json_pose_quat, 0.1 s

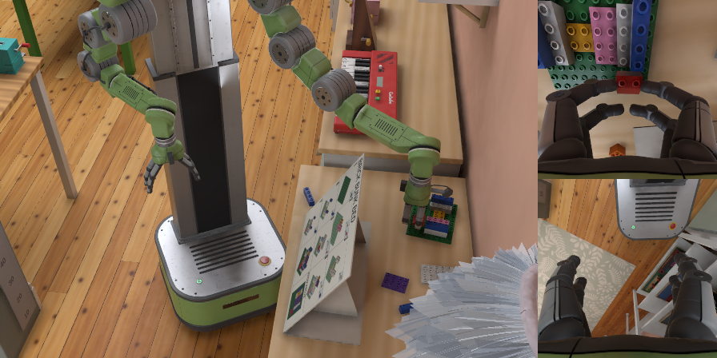R 159 -165 782, 0 0 -100, 0 100 0, 126, tips 18 -74 147, 18 74 147, -18 74 147, -18 -74 147. L 555 439 756, 1 1 -100, 77 -63 0, 27, tips 18 23 131, 18 -20 131, -18 -12 128, -18 11 128. Base. Camera 1611 -382 2109, -69 25 -68, 36 93 -2
{"right": {"position": [0.159, -0.165, 0.782], "rotation": [0.002, 0.000, 1.000, 0.000], "gripper": 0.126, "thumb": [0.018, -0.074, 0.147], "index": [0.018, 0.074, 0.147], "middle": [-0.018, 0.074, 0.147], "ring": [-0.018, -0.074, 0.147]}, "left": {"position": [0.555, 0.439, 0.756], "rotation": [0.001, -0.904, -0.428, -0.009], "gripper": 0.027, "thumb": [0.018, 0.023, 0.131], "index": [0.018, -0.020, 0.131], "middle": [-0.018, -0.012, 0.128], "ring": [-0.018, 0.011, 0.128]}, "base": [0.000, 0.000, 0.000]}

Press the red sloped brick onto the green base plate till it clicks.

{"left": {"position": [0.556, 0.440, 0.744], "rotation": [0.001, -0.904, -0.427, -0.010], "gripper": 0.012, "thumb": [0.018, 0.019, 0.129], "index": [0.018, -0.015, 0.129], "middle": [-0.018, -0.013, 0.129], "ring": [-0.018, 0.013, 0.129]}}
